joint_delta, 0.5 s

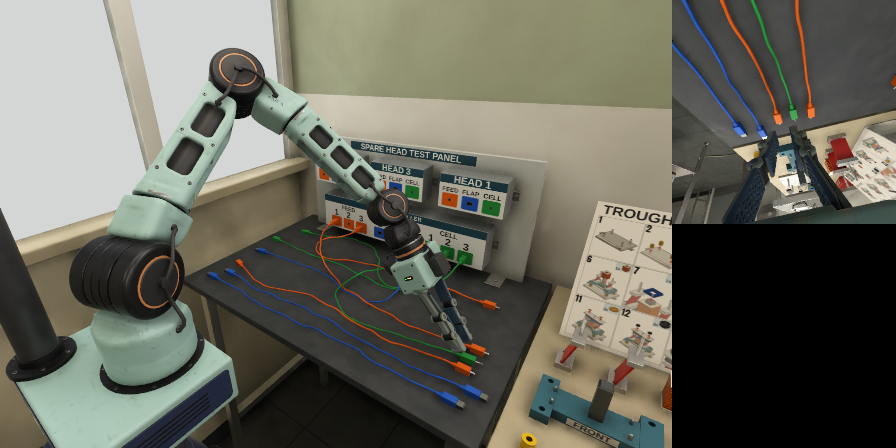R joints -18 47 -53 115 13 18 57, 438 -335 74, 2 -57 -82, 100 3 0, 22. Torso joints 373. Base. Camera -134 -508 570, 71 57 -41, 62 -79 -3

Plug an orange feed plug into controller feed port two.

R514520509495513500512500
